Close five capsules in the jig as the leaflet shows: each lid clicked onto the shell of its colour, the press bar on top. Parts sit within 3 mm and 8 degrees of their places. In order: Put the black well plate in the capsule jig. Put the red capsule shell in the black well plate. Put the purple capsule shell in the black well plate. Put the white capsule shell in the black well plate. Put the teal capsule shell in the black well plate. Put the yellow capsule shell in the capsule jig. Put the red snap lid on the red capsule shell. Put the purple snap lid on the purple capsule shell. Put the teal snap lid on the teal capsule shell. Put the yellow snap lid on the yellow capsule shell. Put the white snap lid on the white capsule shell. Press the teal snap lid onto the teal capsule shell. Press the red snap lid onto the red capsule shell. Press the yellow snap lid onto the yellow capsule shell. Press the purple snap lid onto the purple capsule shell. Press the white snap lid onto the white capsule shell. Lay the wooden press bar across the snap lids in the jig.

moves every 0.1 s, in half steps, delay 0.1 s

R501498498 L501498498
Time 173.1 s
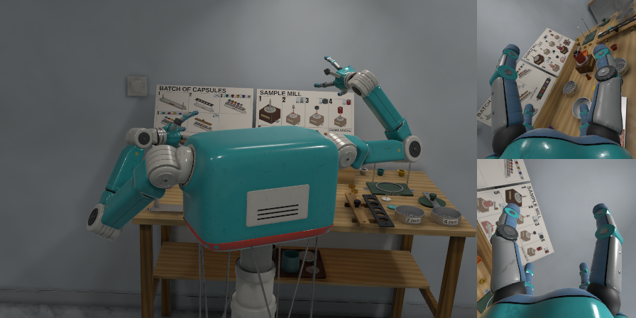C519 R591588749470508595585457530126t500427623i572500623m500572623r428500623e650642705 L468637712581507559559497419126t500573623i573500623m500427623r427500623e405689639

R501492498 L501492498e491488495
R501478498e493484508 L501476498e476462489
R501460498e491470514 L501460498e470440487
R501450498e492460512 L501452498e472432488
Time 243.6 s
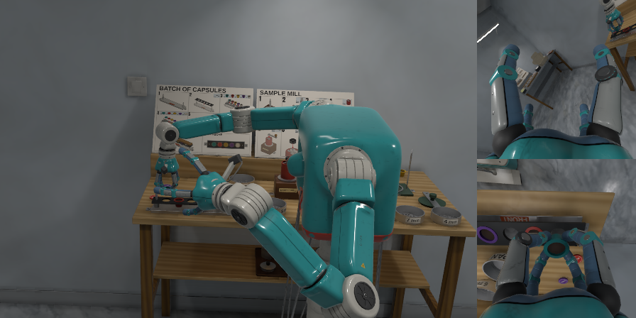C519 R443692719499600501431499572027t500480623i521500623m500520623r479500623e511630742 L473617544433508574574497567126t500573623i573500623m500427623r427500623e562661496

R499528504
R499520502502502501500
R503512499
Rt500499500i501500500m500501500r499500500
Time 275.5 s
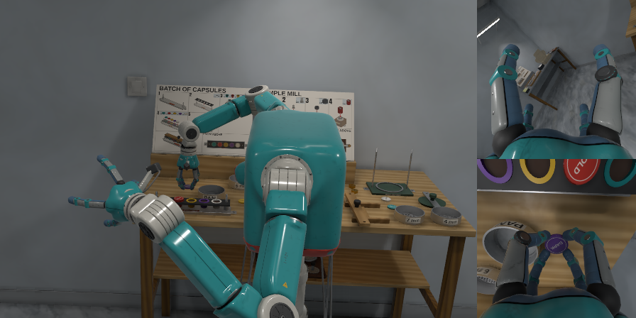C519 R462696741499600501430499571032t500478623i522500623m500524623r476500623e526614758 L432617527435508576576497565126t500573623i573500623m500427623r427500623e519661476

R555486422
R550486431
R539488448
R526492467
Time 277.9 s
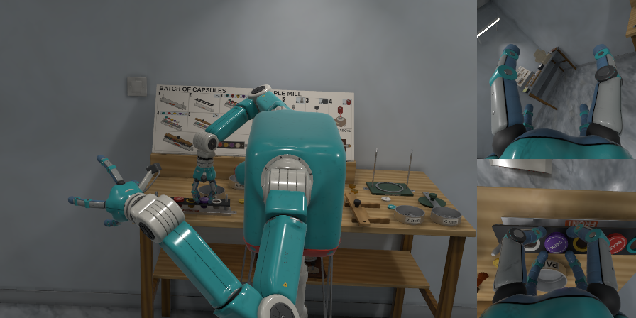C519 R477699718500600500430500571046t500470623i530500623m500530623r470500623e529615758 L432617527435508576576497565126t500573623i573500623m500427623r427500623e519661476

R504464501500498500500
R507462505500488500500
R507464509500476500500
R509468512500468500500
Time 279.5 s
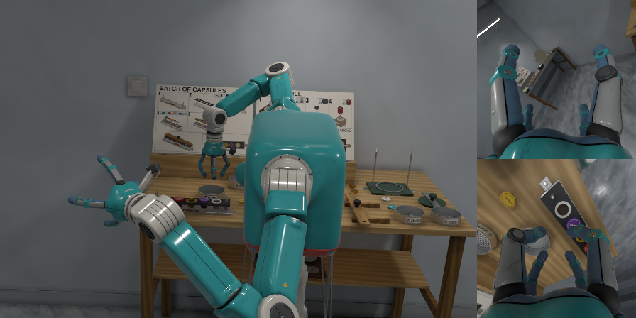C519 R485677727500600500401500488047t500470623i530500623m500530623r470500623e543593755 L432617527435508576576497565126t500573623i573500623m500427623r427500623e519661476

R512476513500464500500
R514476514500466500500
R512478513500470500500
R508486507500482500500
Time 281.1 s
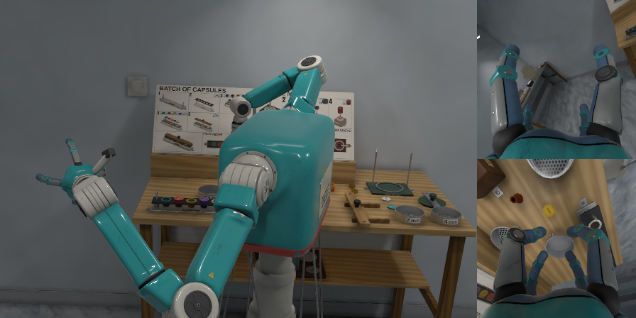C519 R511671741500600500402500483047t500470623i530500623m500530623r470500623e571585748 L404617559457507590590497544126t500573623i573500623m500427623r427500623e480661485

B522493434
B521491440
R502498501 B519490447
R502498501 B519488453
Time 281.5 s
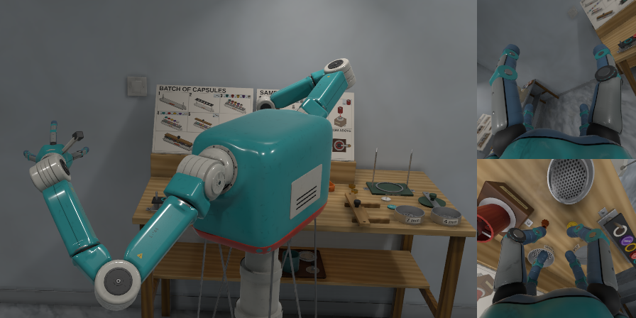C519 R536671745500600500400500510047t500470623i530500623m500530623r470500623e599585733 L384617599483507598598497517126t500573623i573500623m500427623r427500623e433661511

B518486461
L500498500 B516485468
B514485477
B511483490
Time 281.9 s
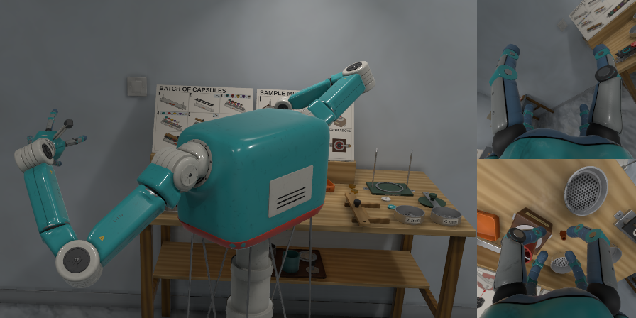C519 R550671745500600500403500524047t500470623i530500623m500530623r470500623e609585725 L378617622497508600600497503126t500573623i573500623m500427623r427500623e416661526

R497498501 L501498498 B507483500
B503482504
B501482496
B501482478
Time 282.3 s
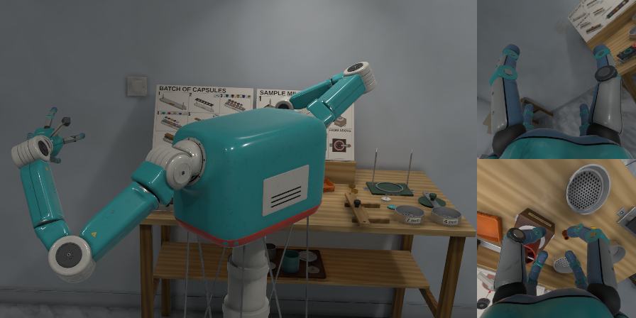C519 R550671746500600500403500526047t500470623i530500623m500530623r470500623e610586725 L376617626499508600600497501126t500573623i573500623m500427623r427500623e411661531

R503498499 B500482458
L501498504 B500482444
R503498499 B501481433
R503498499 B501480432
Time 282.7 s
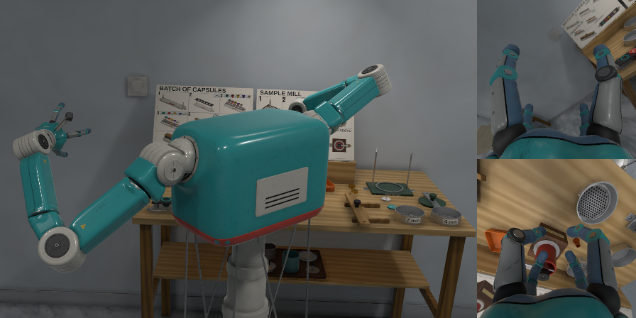C519 R566671740500600500408500538047t500470623i530500623m500530623r470500623e620586714 L378617644512507599599497488126t500573623i573500623m500427623r427500623e401661542

B501479440
B501477447
B500476460
B499474475
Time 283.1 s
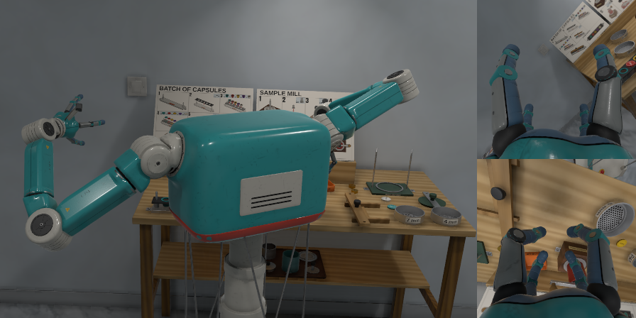C519 R586671729500600500417500555047t500470623i530500623m500530623r470500623e635585691 L383617671531507595595497469126t500573623i573500623m500427623r427500623e386661568

B499474485
R500496500
L501498496
hold
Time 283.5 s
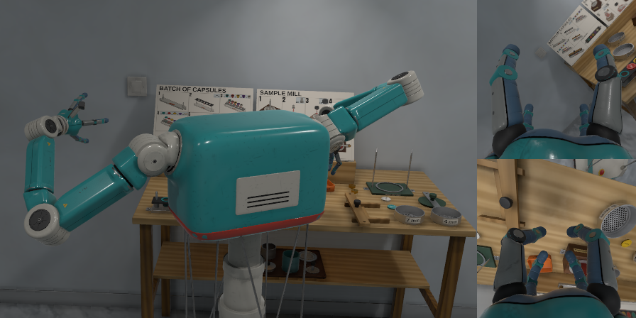C519 R589671727500600500419500558047t500470623i530500623m500530623r470500623e638585686 L384617676534508594594497466126t500573623i573500623m500427623r427500623e383661574

R499498497
hold
R500498500
hold
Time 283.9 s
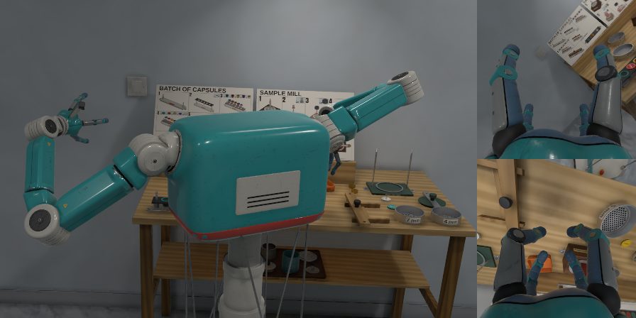C519 R589671727500600500419500558047t500470623i530500623m500530623r470500623e638586686 L384617675534508594594497466126t500573623i573500623m500427623r427500623e383661574

hold
R516504502 B500500500
R536512506
R557524514500502500500
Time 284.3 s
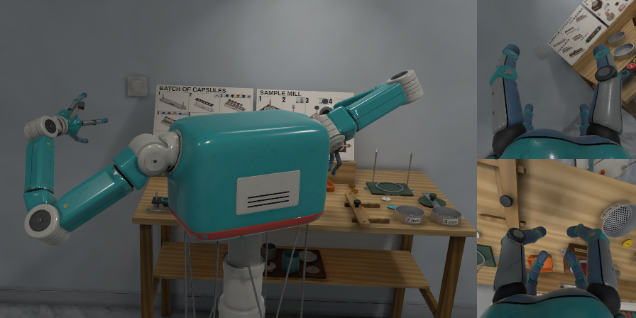C519 R590672729500600500418500557047t500470623i530500623m500530623r470500623e637585686 L384617675533508594594497467126t500573623i573500623m500427623r427500623e383661574

R580530507 L504496499
R597534509500504500500 L504496501
R597536515500504500500 L501498503
R594538516
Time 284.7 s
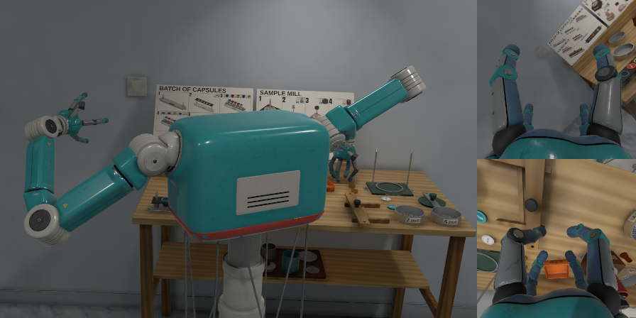C519 R609679730500600499420501559047t500470623i530500623m500530623r470500623e637582682 L384617675533507594594497467126t500573623i573500623m500427623r427500623e383661574

R597538515502502501500
R596538517 L502496494
R593538518500502500500 L499498496
R593538518500502500500
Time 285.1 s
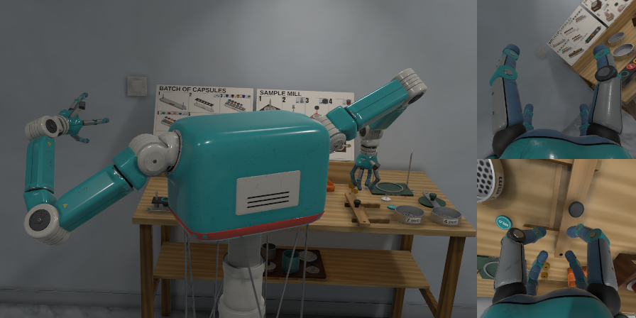C519 R631688733500600500420500561047t500470623i530500623m500530623r470500623e638584683 L385617675534507594594497466126t500573623i573500623m500427623r427500623e383661574

R593538518500502500500
R588536516500502500500 L499496496
R580532513
R562524509501502498500
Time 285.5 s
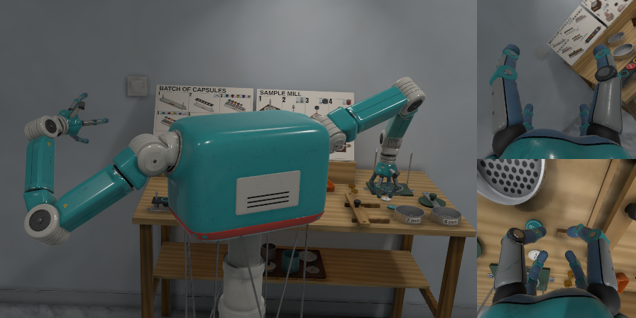C519 R651696737499600499421500562047t500470623i530500623m500530623r470500623e639592687 L384617675534508594594497466126t500573623i573500623m500427623r427500623e383661574

R540516506 L500498500
R520506503
hold
hold
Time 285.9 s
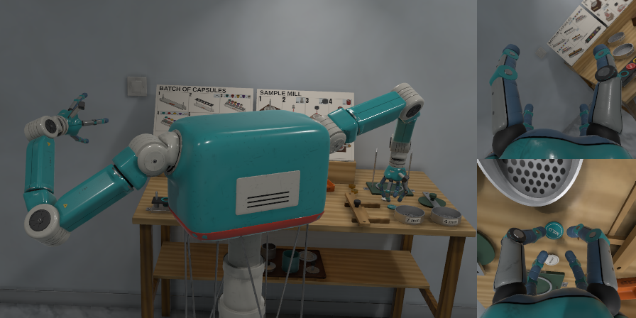C519 R659699738500600500422500562047t500470623i530500623m500530623r470500623e640597690 L384617675534508594594497466126t500573623i573500623m500427623r427500623e383661574

hold
R503510497502500501500
R506522494
R506534494
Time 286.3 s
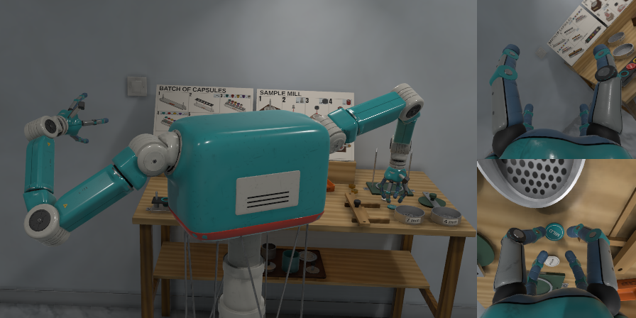C519 R659701738500600500422500562047t500470623i530500623m500530623r470500623e640597690 L384617675534508594594497466126t500573623i573500623m500427623r427500623e383661574

R504538495
R503530499
R501520498t500505500i495500500m500495500r504500500
R501510498m500494500
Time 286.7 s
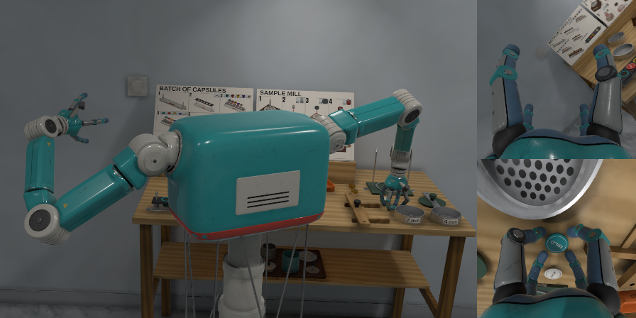C519 R660708737500600500422500562046t500471623i530500623m500530623r471500623e640602692 L384617675534508594594497466126t500573623i573500623m500427623r427500623e383661574

R498512499499500502500i495500500r504500500
Rt500505500i495500500m500494500r504500500
R496510501t500505500i495500500m500494500r504500500
R496508501i495500500m500494500r504500501
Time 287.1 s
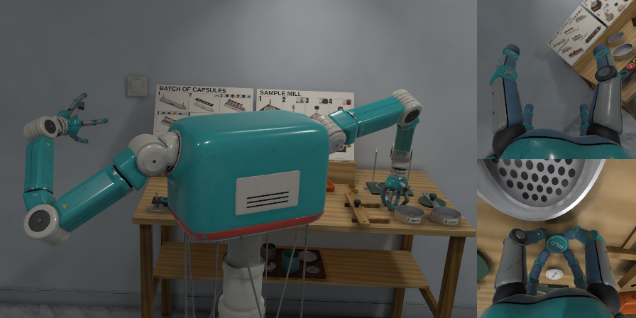C519 R661708737501600500422500563038t500473623i524500623m500525623r475500623e640603693 L384617675534507594594497466126t500573623i573500623m500427623r427500623e383661574

R496506501t500506500i499500500m500497500r502500501
R496504501t500506500m500499500r499500500
R496500501t500503498i493500497m500494497r505500498
R494484500t500505497i490500496m500490496r508500497
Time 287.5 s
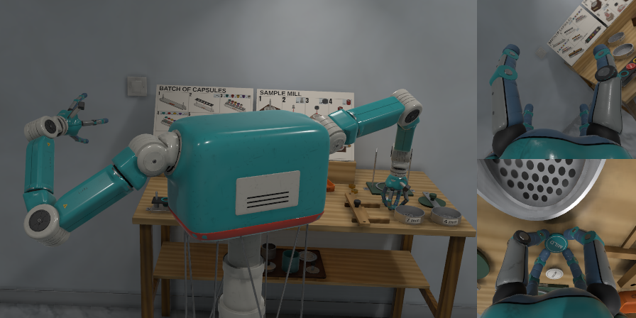C519 R661708737501600500422500563034t500477624i524500624m500524624r476500624e640602692 L384617675534507594594497466126t500573623i573500623m500427623r427500623e383661574

R489462500
R471440498i492500497m500492497
R446432498
R420442497500502500500
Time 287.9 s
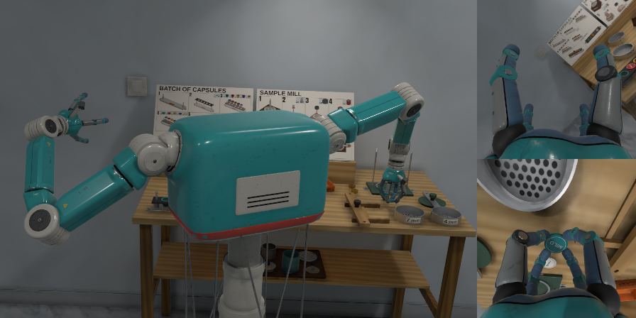C519 R656699737500600500422500563032t500477623i522500623m500522623r477500623e640596690 L384617675534508594594497466126t500573623i573500623m500427623r427500623e383661574

R402460495
R394476494
R393486496500502500500
R393492496
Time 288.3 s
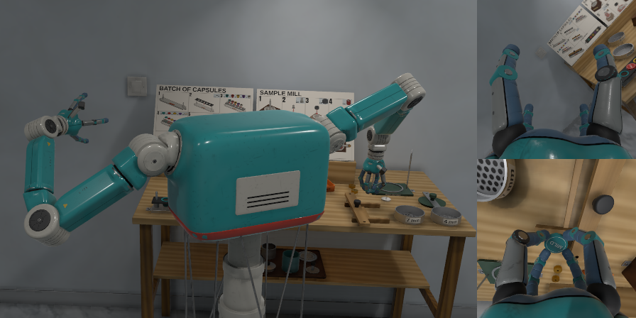C519 R634692736500600501423500563032t500477623i522500623m500522623r477500623e639588686 L384617675534508594594497466126t500573623i573500623m500427623r427500623e383661574

R392496494499502502500
R392496494499502502500
R391496496
R393496496500504500500
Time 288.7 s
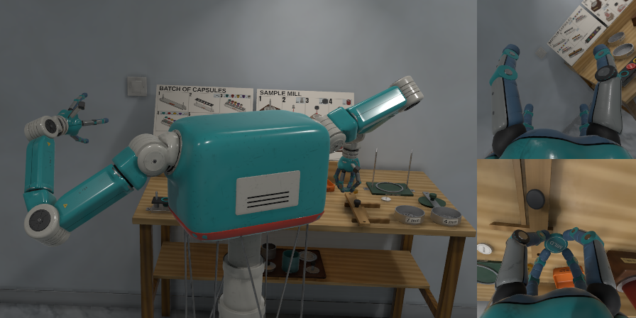C519 R610691736500600500423499564032t500477623i522500623m500522623r477500623e639591688 L384617675534508594594497466126t500573623i573500623m500427623r427500623e383661574

R391496496
R394496494
R394496494500502500500e478556556
R394496494
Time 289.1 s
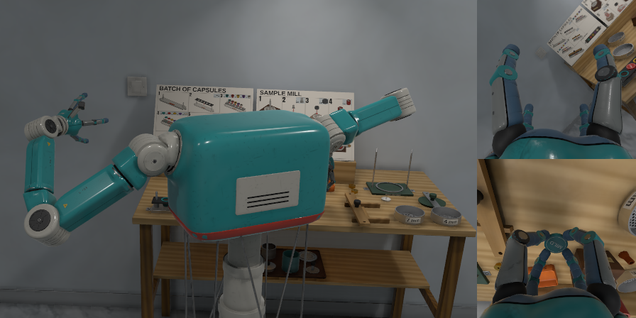C519 R585691735500600500425499566032t500477623i522500623m500522623r477500623e637601697 L384617675534508594594497466126t500573623i573500623m500427623r427500623e383661574

R392496494499502502500
R393496492499504502500t500504499i493501498r508501497
R393496492
R393496492
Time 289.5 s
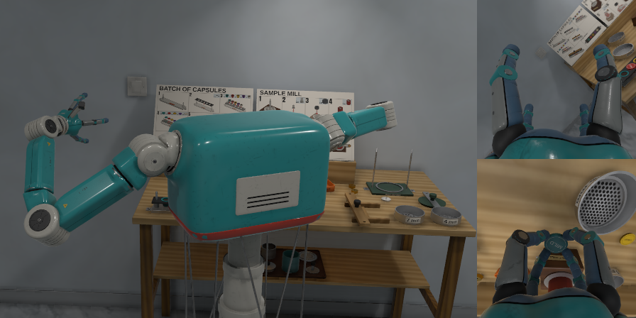C519 R561691734499600500426499567032t500477623i522500623m500522623r477500623e629615711 L384617675534508594594497466126t500573623i573500623m500427623r427500623e383661574

R393496492500502500500
R393496490
R394496488500502500500
R395496486
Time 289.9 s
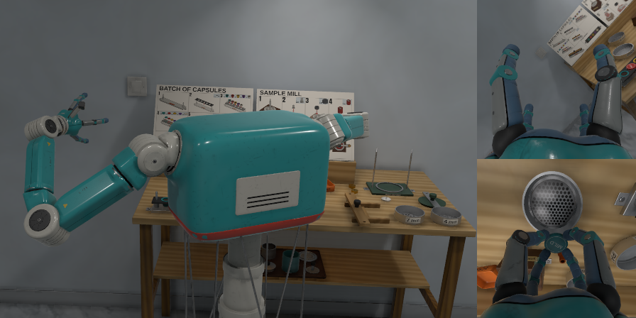C519 R537691732499600500427499568032t500477623i523500623m500522623r477500623e611627725 L384617675534508594594497466126t500573623i573500623m500427623r427500623e383661574

R393496486502502501500
R393496484502502501500
R393496484500502500500i492501497m500492497r507501497
R393496484
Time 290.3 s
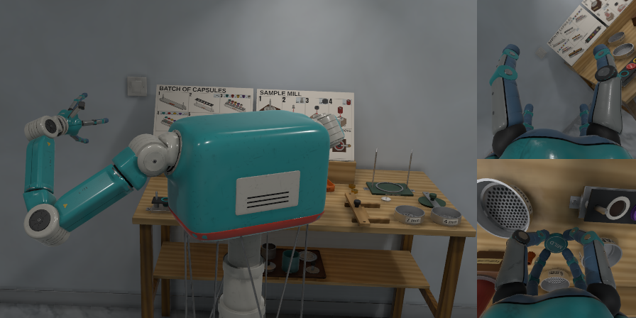C519 R513691729499600501428499569032t500477623i523500623m500522623r477500623e587635732 L384617675534508594594497466126t500573623i573500623m500427623r427500623e383661574

R394496482500502500500
R395496480i492501497r507501497
R395496478499502502500i493501498r507501498e394498488
R393496477i493501498r507501498
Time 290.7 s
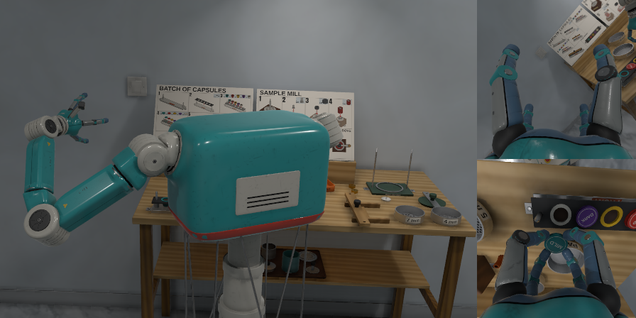C519 R489691726500600500429500571032t500477623i522500623m500522623r477500623e563637733 L384617675534508594594497466126t500573623i573500623m500427623r427500623e383661574

R395496478502502501500i492501498r507501498
R396498476i492501497r508501497
R397498474500502500500i492501497r508501497
R399496473i492501497r508501497
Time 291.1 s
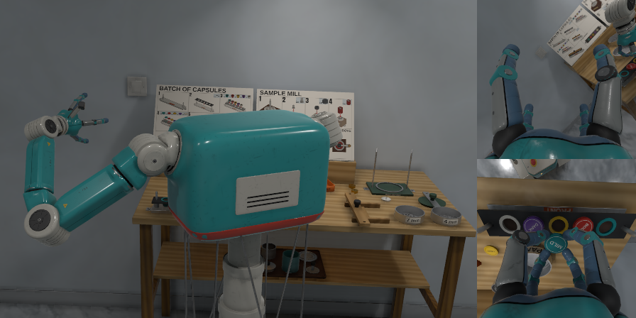C519 R465691721500600501430500572032t500477623i522500624m500522623r477500623e539636727 L384617675534508594594497466126t500573623i573500623m500427623r427500623e383661574

R407496476i493501497r507501497
R432498482i493501497r507501497
R456498487i493501497r507501498
R479498495i492501497r507501498
